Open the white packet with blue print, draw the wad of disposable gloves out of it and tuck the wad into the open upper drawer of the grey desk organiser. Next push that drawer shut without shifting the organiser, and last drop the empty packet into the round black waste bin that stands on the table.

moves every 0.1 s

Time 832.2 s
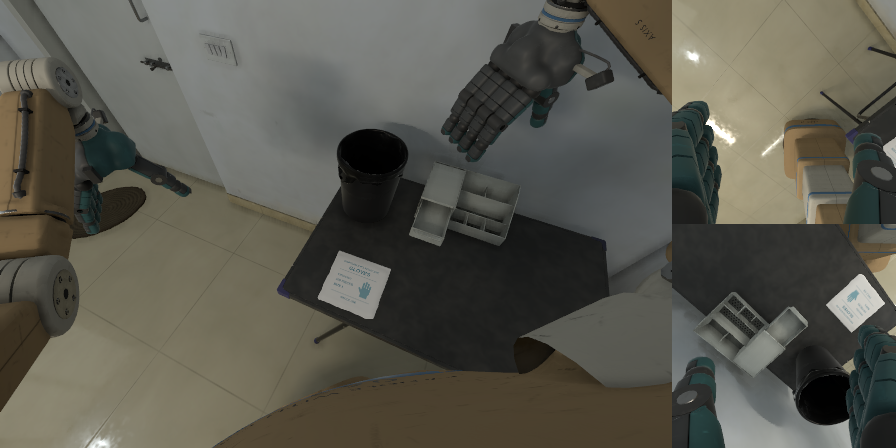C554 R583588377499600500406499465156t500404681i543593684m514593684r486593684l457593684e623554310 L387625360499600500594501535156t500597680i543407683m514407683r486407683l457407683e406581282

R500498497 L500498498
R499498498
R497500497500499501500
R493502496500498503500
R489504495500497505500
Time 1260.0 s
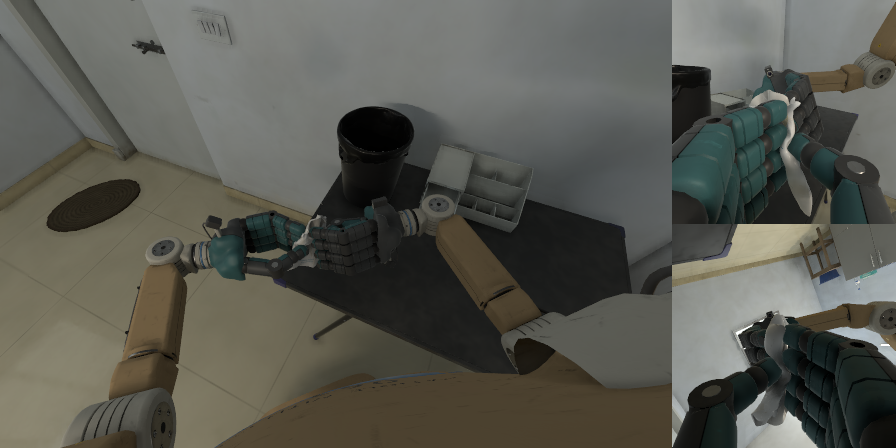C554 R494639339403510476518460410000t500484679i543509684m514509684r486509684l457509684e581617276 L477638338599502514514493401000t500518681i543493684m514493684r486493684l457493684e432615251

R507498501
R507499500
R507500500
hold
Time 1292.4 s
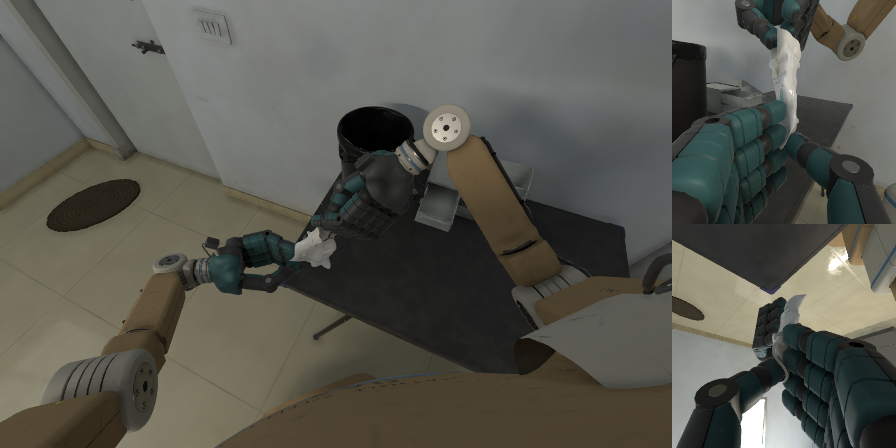C554 R501621343432571481526499403000t500488680i543509684m514509684r486509684l457509684e587609292 L471654336599500511511493401000t500513681i543492684m514492684r486492684l457492684e425608262

R503492500500500502500
hold
hold
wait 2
R503493500
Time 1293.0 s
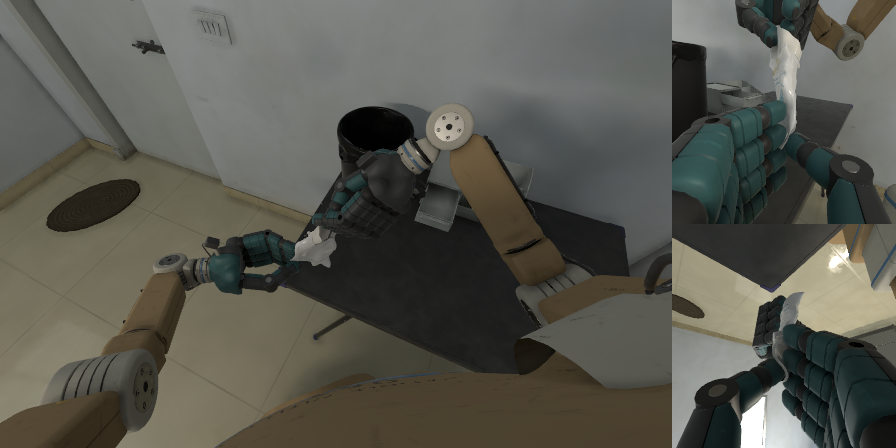C554 R502620343431570481526499403000t500488680i543509684m514509684r486509684l457509684e588609292 L472654336599500511511493401000t500513681i543492684m514492684r486492684l457492684e425608262

R505492500500500501500
R505491500
R505490500
R505490501500500501500
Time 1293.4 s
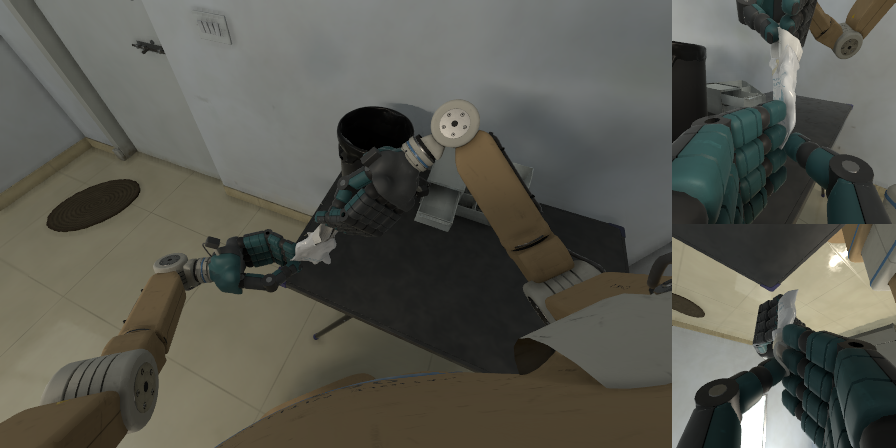C554 R503618343430569481526499403000t500488680i543508684m514508684r486508684l457508684e591607293 L472654336599500511511493401000t500513681i543492684m514492684r486492684l457492684e425608262

R505491501500500502500
R504493500
hold
hold
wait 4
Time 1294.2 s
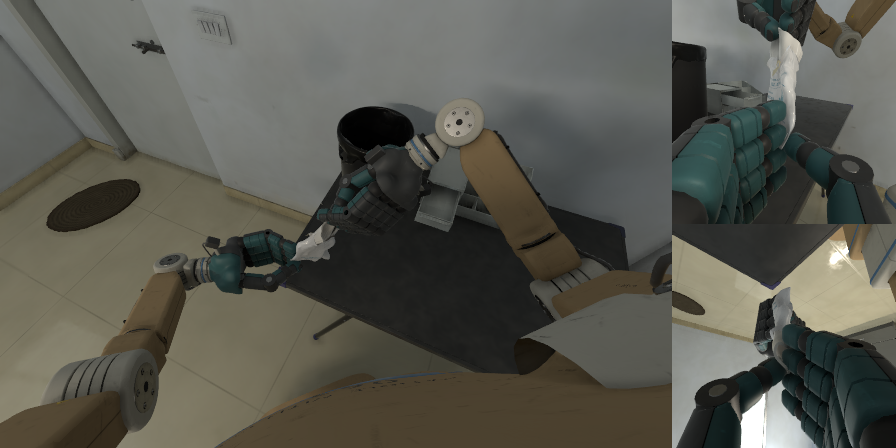C554 R504617343429568481526500403000t500488680i543508684m514508684r486508684l457508684e593606293 L472653336599500511511493401000t500513681i543492684m514492684r486492684l457492684e425608262

R503493500
R505491501
R506490501500500501500
R506490501
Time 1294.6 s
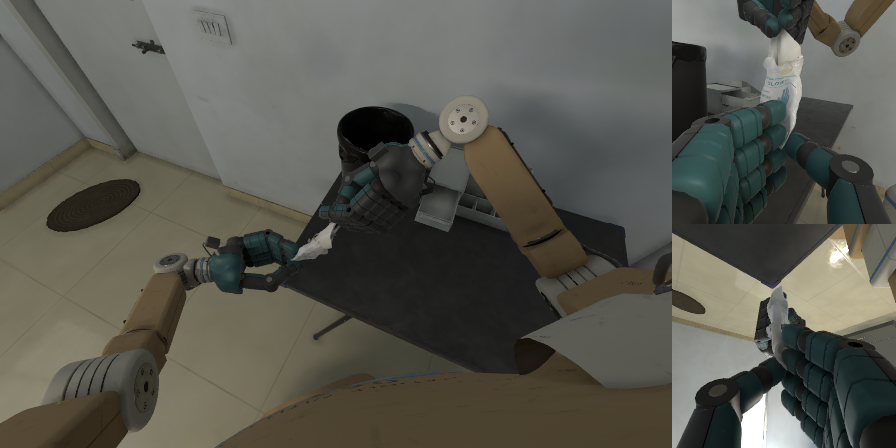C554 R505616344429567481525499403000t500489680i543508684m514508684r486508684l457508684e595605294 L472653336599499511511493401000t500513681i543492684m514492684r486492684l457492684e425608262

R506490500
R506490501
hold
R503493500500499501500
